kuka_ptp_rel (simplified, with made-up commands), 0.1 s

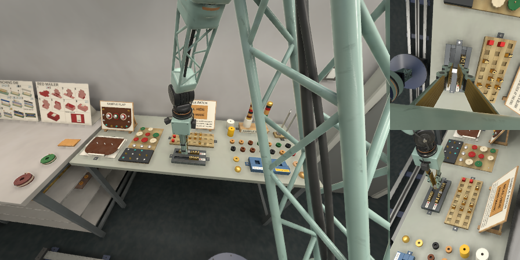R joints -32 28 121 0 30 -58, 566 333 84, 2 1 -100, 100 0 2, 16. Torso joints 21. Camera 64 219 660, 76 8 -65, 11 -99 0

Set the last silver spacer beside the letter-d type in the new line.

PTP_REL {A1 -0.05, A2 -0.09, A3 0.52, A4 -0.02, A5 -0.48, A6 0.07}
GRIP(14.4)
